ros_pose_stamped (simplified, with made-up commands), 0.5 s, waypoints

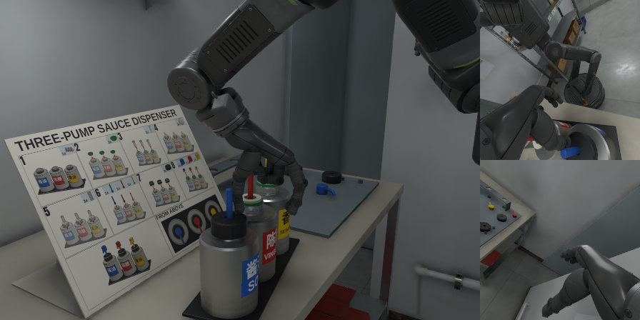R 629 -316 370, 0 0 -100, 83 56 0, 96, tips 15 -12 123, 21 106 124, 4 106 125, -13 107 122, -28 104 102. L 100 518 165, 1 2 -100, 17 99 2, 66, tips 8 -5 123, 23 -85 125, 6 -85 125, -10 -40 66, -21 -39 60. Base. Camera -483 796 421, 89 -36 -27, -37 -93 0
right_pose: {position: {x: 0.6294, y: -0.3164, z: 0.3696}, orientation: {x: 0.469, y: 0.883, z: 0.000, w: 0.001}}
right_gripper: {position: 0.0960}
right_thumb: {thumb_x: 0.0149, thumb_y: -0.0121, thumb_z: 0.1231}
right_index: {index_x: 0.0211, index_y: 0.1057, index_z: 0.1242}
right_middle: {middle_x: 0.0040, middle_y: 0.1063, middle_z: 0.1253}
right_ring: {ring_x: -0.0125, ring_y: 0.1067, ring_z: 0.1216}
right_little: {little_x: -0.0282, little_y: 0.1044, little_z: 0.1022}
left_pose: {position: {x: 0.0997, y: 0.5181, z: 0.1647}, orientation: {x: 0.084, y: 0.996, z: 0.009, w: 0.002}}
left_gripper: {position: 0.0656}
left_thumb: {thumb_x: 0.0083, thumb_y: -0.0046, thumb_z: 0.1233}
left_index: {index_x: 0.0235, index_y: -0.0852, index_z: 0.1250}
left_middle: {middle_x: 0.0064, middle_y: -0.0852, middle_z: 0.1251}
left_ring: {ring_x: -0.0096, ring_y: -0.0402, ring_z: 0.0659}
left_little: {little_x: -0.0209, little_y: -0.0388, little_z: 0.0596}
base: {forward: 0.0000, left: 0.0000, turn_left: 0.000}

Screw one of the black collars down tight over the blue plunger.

right_pose: {position: {x: 0.6291, y: -0.3161, z: 0.3699}, orientation: {x: 0.469, y: 0.883, z: 0.001, w: 0.002}}
right_thumb: {thumb_x: 0.0149, thumb_y: -0.0120, thumb_z: 0.1231}
left_pose: {position: {x: 0.0792, y: 0.5510, z: 0.1670}, orientation: {x: 0.084, y: 0.996, z: 0.000, w: 0.000}}
left_gripper: {position: 0.0556}
left_thumb: {thumb_x: 0.0196, thumb_y: -0.0140, thumb_z: 0.1244}
left_middle: {middle_x: 0.0064, middle_y: -0.0850, middle_z: 0.1250}
left_little: {little_x: -0.0206, little_y: -0.0387, little_z: 0.0597}
